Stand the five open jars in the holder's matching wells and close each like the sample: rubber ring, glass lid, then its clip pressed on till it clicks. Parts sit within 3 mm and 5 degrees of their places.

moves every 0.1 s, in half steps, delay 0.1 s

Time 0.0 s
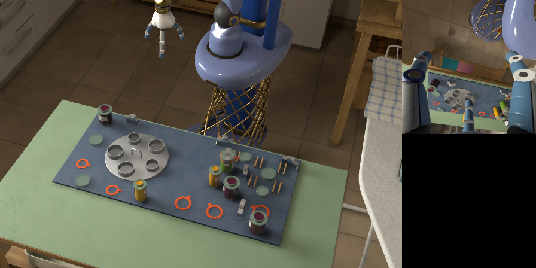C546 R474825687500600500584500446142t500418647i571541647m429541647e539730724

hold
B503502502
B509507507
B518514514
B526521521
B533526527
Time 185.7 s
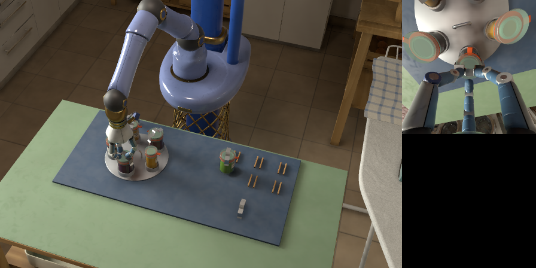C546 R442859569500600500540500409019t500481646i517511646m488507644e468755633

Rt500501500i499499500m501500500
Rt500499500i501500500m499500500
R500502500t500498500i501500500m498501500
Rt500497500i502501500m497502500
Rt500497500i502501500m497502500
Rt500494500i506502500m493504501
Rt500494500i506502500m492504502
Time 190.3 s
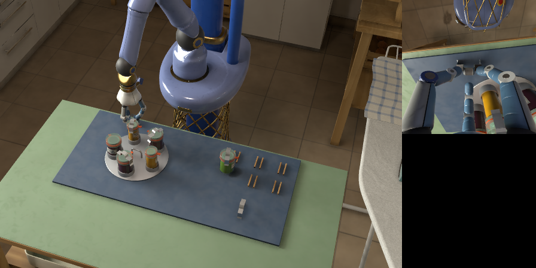C546 R443875633500600500558500419031t500477646i521512646m480512646e469740660

Rt500504500i496498500m504498500
Rt500501500i498499499m502498499
Rt500503499i495497498m504497498
hold
Rt500504499i495496498m504498499
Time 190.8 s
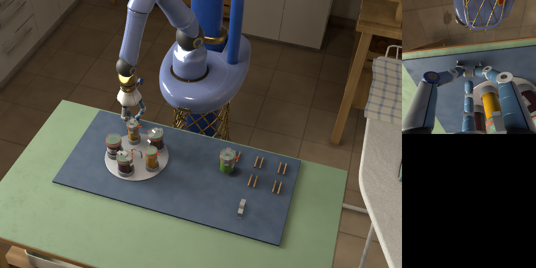C546 R443876633500600500558500419023t500479646i517511646m485509645e469740660

hold
R500498500
R500484500t500504498i497495498
R499466498500502500500
R501444497500508500500
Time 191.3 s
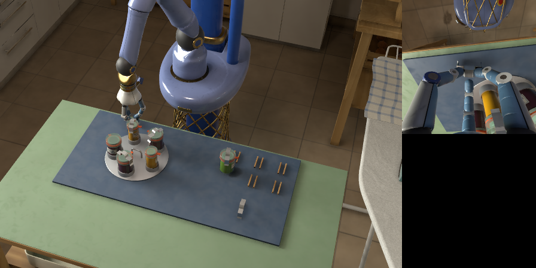C546 R443873633500600500558500419020t500480646i517511646m487508644e469740660

R503426495500512500500
R507410483500520500500
R510404472500528500500
R516416457499534498500
R521434447501538497500
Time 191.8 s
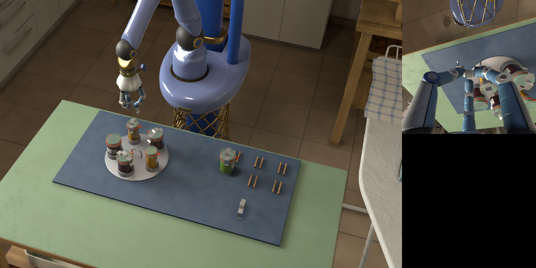C546 R446850627499600499539500408020t500480646i517511646m487508644e486732671

R524454438501538497500
R525470433500538500500
R528482430500538500500
R529488427499538498500i498494499
R529494427499538498500
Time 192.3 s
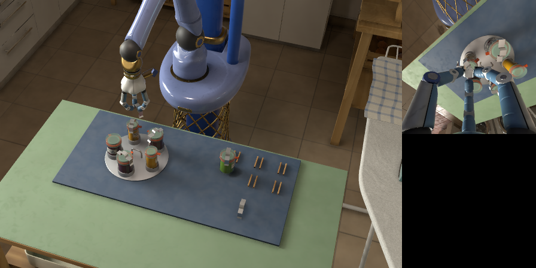C546 R452842610500600501505501400020t500480646i517511646m487508644e487733667

R529498427498538501500
R529502427498538501500
R529504427497540499500i495495497
R526508431499538498500
R525510435500538500500
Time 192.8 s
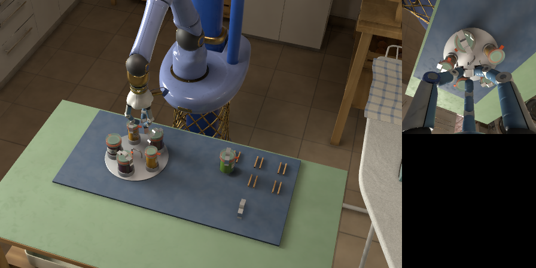C546 R459842592500600500473500404021t500480646i518510647m487508644e484736657

R525512439498538501500
R523514446498538501500
R516518459498534501500
R512520471498528501500
R506518485497522499500
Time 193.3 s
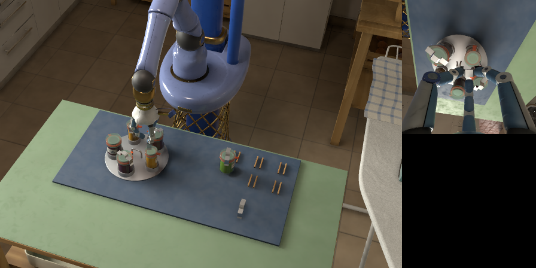C546 R464847578500600501442500418021t500480646i517510646m487508644e484742645

R502514493497514499500
R501508497500508500500
R502502499500502500500
hold
hold
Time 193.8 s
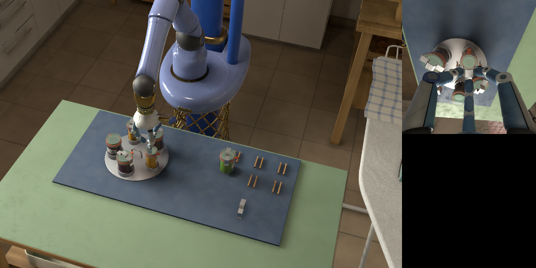C546 R465849576500600500435500424021t500480646i517510646m487508644e484743642

hold
R500504500
R498510501
R498516501
R500522500
R502526499
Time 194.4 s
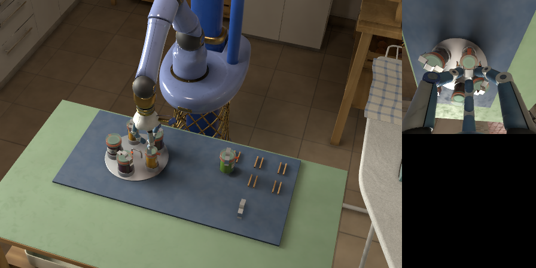C546 R465851576500600500435500424021t500480646i517510646m487508644e483744642

R501526502
R500524500
R500520500
R500520500
R501520502i498494499
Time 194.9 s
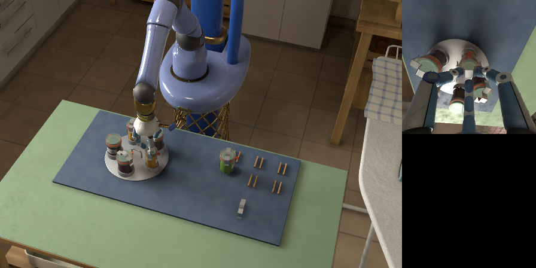C546 R465857576500600500435500424020t500480646i517510646m487508644e482746639

R500522500i496497499
Re491508492
hold
hold
R500508500
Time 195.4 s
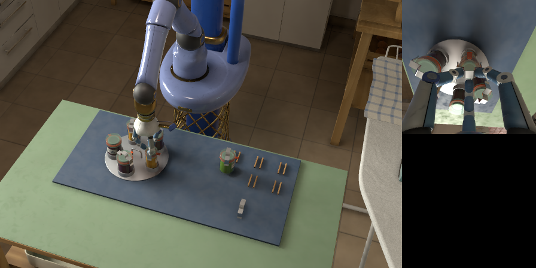C546 R465858576501600499435500424020t500481645i517511645m487508644e481746639

R500498500
R500492500
R500488500
hold
R500494500
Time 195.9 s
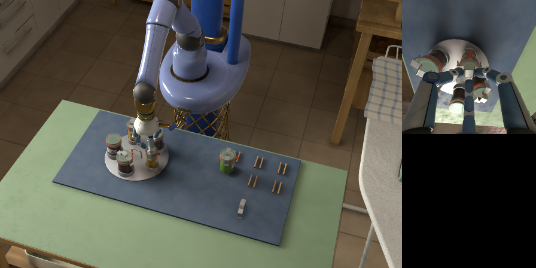C546 R465857576500600500435500424020t500480646i516512646m487508644e482746639

hold
Ri496496498
Rt500502500
Rm501499500
Ri498498499
Rt500500499i499499500m500500499
R498502501t500499500i501500500m499501500
Rt500498500i501501500m498501500
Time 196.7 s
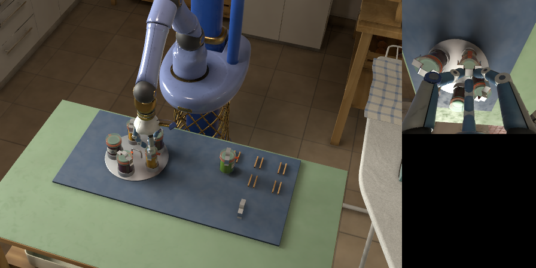C546 R465856576500600500435500424017t500482645i515510646m488507644e482745640

Rt500498500i502501500m497502501
Rt500497500i502501500m497502501
Rt500494500i506503500m493504501
Rt500494501i508504500m492504501
Rt500495501i508503501m493504501
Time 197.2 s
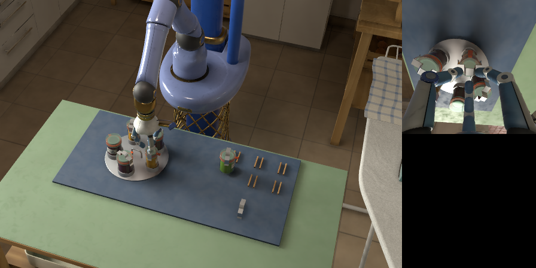C546 R465856576500600500435500424031t500476645i520513646m481511645e482745640

R500498500t500497501i504501501m495503501
R502486499t500498501
R505472496
R523464486500502500500t500499500
R546468474
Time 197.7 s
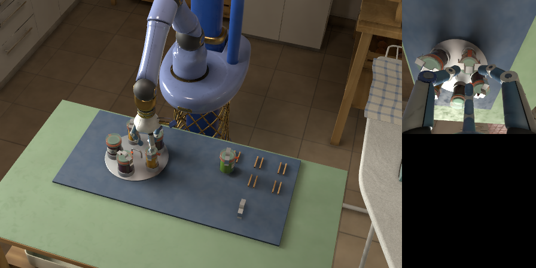C546 R467851575500600500435500424039t500473647i524514647m476514646e483744641

R570482463502504499500
R584498454
R590508448500502500500
R593512449498502501500
R591516449
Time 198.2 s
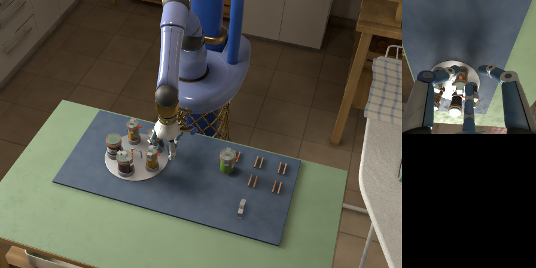C546 R486850564500600501433500426039t500472646i524514647m476514646e489747635

R591520449500502500500
R589520450499504498500
R589520450
R590522452
R589524450498502501500
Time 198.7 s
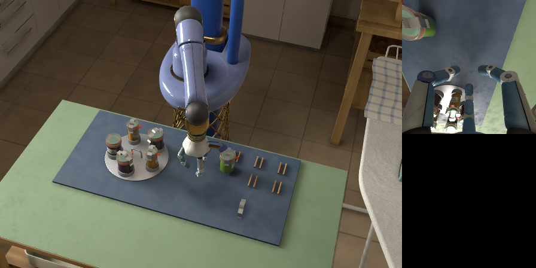C546 R509855550500600501431501427039t500472646i524514647m476514646e499756623

R589524450
R589524450497502499500
R587526451499502498500
R585530451499502498500
R576532456498504501500
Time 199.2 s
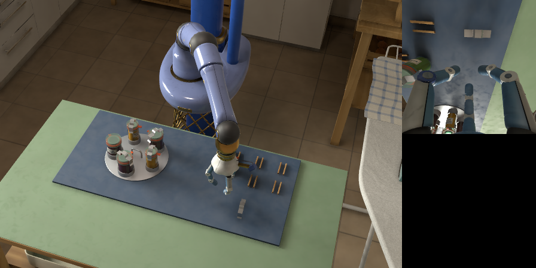C546 R535863535500600501430501429039t500472646i524514647m476514646e515777610

R562532465
R541530476497502499500
R521528487
R506516494
hold
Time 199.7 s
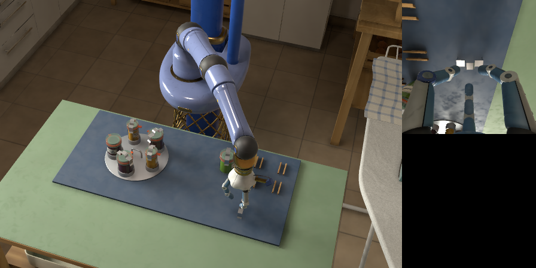C546 R545870529500600500429500430039t500472646i524514647m476514646e522792606

hold
hold
hold
R497512499
R497524499500502500500t500502500i498498500m501499500
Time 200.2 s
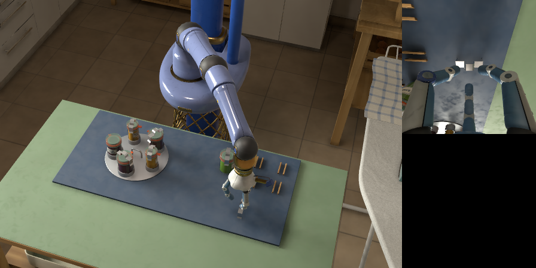C546 R545870529500600500429500430039t500472646i524514647m476514646e521792606

R497526499t500504500i496497500m503498500
R500522500t500504500
R500514500t500504500i495498500m503498500
Rt500504500i495498500m503498500
Rt500504500i496498500m503498500
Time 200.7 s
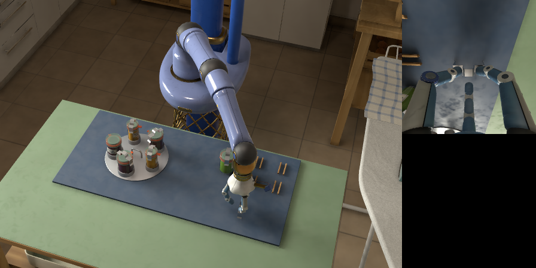C546 R545876529500600500428500431029t500478646i519511647m480512646e522795605

Rm504498500
Rt500502499i497497498m502499499
Rt500503498i494496497m503498498
Ri495496497
Rt500505499i495496498m503498499
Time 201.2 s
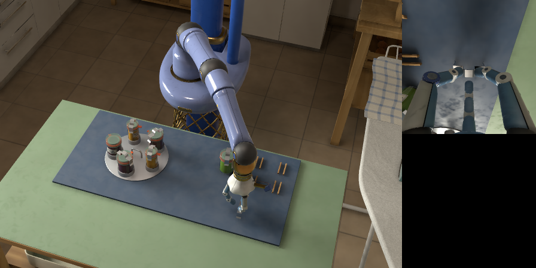C546 R545876529500600500428500431023t500479646i516511646m484509645e522795605

R500498500t500505499
R498486501
R495470504500504500500i496494498
R479454513500510500500
R461448521500514500500
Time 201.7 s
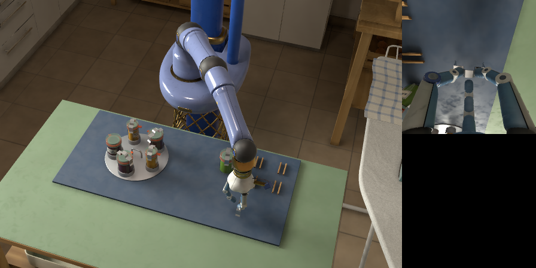C546 R543870530500600500426500433021t500480646i516511646m486508644e520789606

R439448532500518500500
R423454542502518499500
R414460547502518499500e447418536
R412464547503518501500e447428538
R412468547503516501500
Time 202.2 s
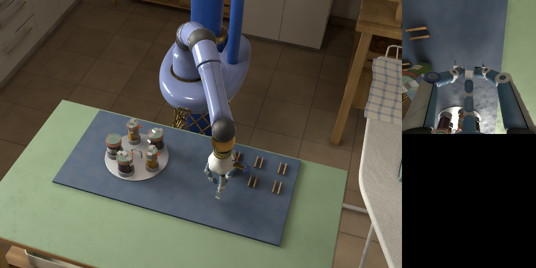C546 R523859541500600499416500446021t500480647i516511646m486508644e508766615

R412470547503514501500i497493498
R410470548502514499500
R409470549500514500500
R410472548501514502500
R412474547503514501500
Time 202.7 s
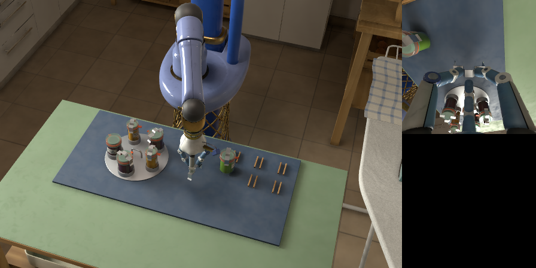C546 R500851554500600499409500458021t500480647i517510647m486508644e498752628

R410476546502514499500
R409476549502514499500
R409476549503514501500
R410478548503514501500
R410480548503514501500
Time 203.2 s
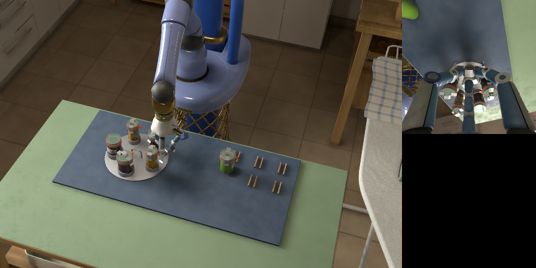C546 R476845567500600500405500470021t500480647i517510647m486508644e490744638

R410480548500514500500
R410482548500514500500
R409486549503514501500
R407490549503516501500
R409494549500518500500
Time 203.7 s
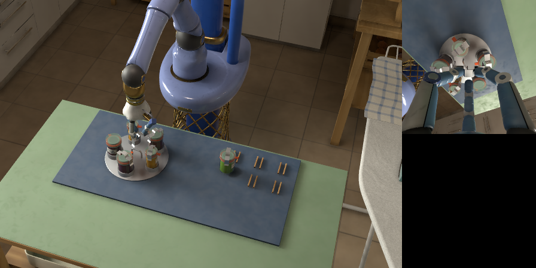C546 R452841581500600500401500483021t500480647i517510647m486508644e484741646

R409504549500518500500
R412516545501518502500
R428532538501518502500
R450544527500518500500
R471544516500512500500
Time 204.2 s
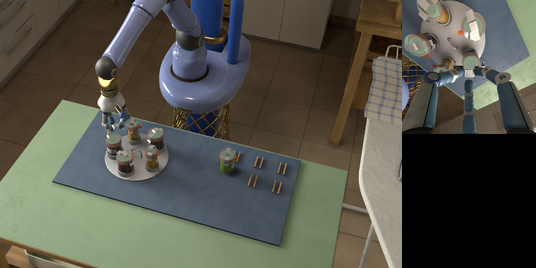C546 R432847592501600500400501500021t500480647i517510647m486508644e476743646

R487536506501506502500
R499518503501504502500
hold
R500500500
hold
hold
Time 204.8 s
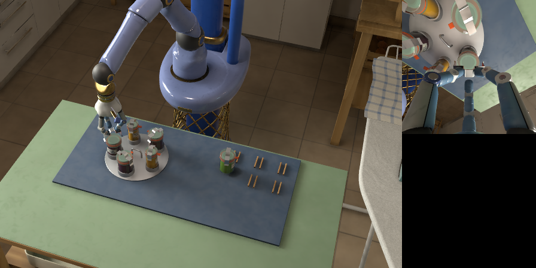C546 R430852593500600500400500504021t500480647i517510647m486508644e475745644

hold
R499504504
R501512508
R500518506
R501522502
R500526500
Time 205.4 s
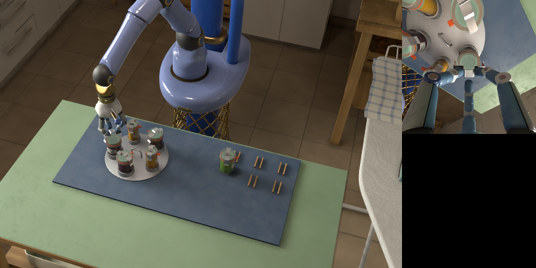C546 R430855594500600500400500504021t500480647i517510647m486508644e474745644

R500526500
R500524500
R500522500
R500520500
R500524500
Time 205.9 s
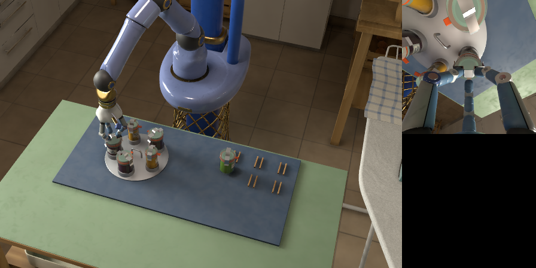C546 R430860594500600500400500503021t500480646i517510646m486508644e473747642

R500524500i494496498
hold
hold
R498512501
R498502501
R498496501
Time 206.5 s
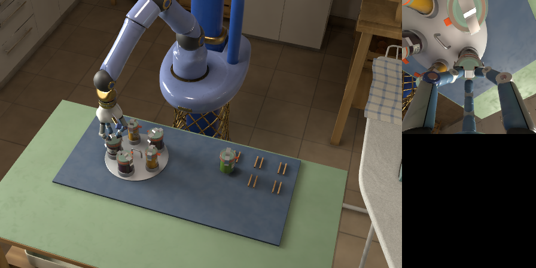C546 R430860594500600499400500503021t500480646i516510646m486508644e472747642

R500492500
R500492500
hold
hold
hold
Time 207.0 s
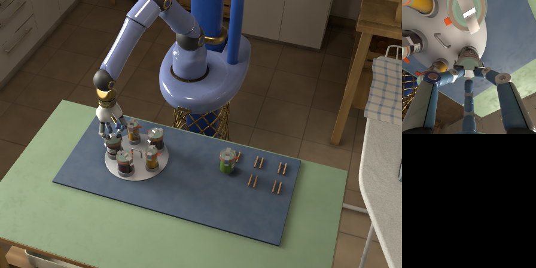C546 R430859594500600500400500503021t500479647i515511647m486508644e473747642

R500498500t500502499i498497499
R500502500t500501500i501500500
Rt500499500i501501500m499501500
Rt500498500i502501500m498501500
Rt500497500i502501500m497502500
Rt500497500i503502500m497502500
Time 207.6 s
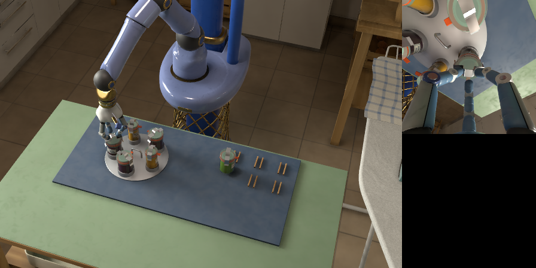C546 R430859594500600500400500503024t500477647i516512647m485508644e473747642

Rt500494499i507503500m494504501
Rt500496500m493504502
Ri505501500
R500494500m496502501
R500480500
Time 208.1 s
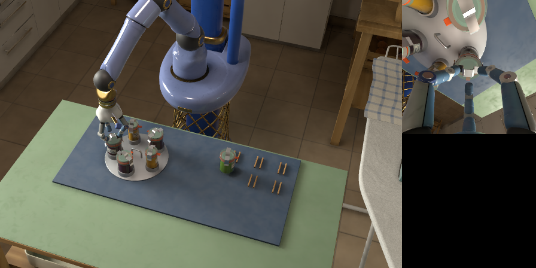C546 R430859594500600500400500503038t500472647i523515647m478513646e473747642

R500462500
R501440502
R501424502
R500420500
R498424501
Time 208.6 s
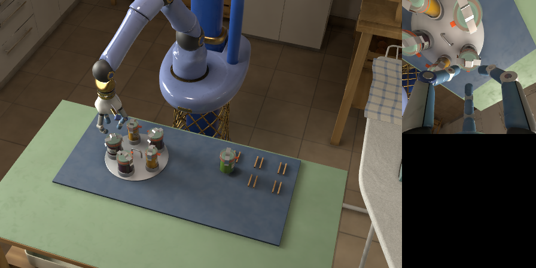C546 R430845594500600500400500504039t500472647i524514647m476514646e477742648

R500440500
R500460500
hold
R500496500
hold
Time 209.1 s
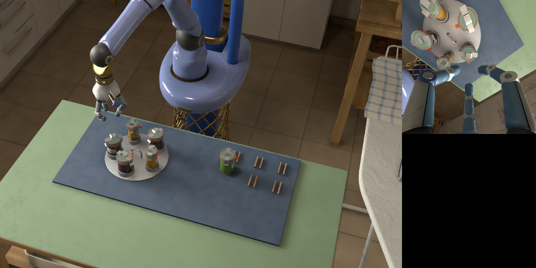C546 R430834594500600500400500504039t500472647i524514647m476514646e479740651

hold
hold
hold
hold
hold
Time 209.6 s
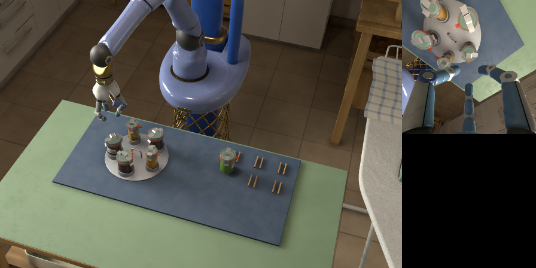C546 R430834594500600500400500504039t500472647i524514647m476514646e479740651

hold
hold
hold
hold
hold
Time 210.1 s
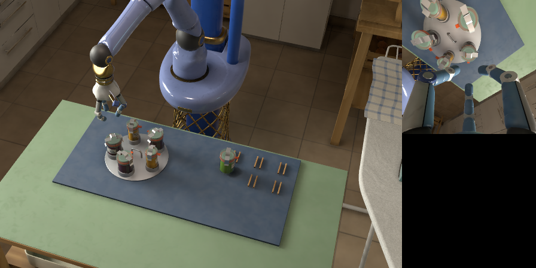C546 R430834594500600500400500504039t500472647i524514647m476514646e479740651

done
